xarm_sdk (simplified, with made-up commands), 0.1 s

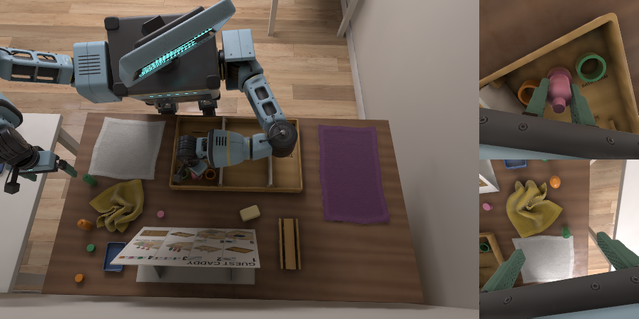R 444 -358 293, 0 0 -100, 0 -100 0, 110. L 384 45 56, 0 0 -100, -73 -68 -1, 31. Base. Camera 816 160 1157, -39 5 -92, 11 99 1
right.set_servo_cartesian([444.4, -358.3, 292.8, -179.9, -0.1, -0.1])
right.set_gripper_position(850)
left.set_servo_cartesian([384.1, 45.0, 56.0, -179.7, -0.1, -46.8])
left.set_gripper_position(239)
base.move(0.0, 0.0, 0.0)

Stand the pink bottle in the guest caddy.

right.set_servo_cartesian([444.9, -358.3, 292.4, -179.9, 0.0, -0.1])
left.set_servo_cartesian([384.1, 45.1, 52.6, -179.7, -0.1, -46.8])
left.set_gripper_position(2)
base.move(0.0, -0.2, 0.0)
